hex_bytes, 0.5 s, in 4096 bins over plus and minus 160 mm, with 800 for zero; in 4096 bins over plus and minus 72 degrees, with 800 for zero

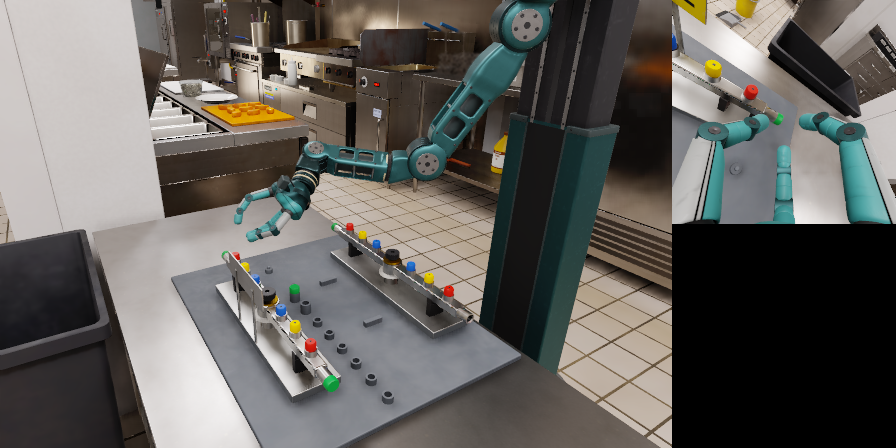R -195 445 962, -78 50 -36, -49 -13 86, 42, tips 0 -29 152, 25 15 153, -25 15 152. Base. Camera 571, 0 41 91, 100 0 0

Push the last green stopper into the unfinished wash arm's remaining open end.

6913A67A28FF551C2FB76800800800800800800800800800800800800
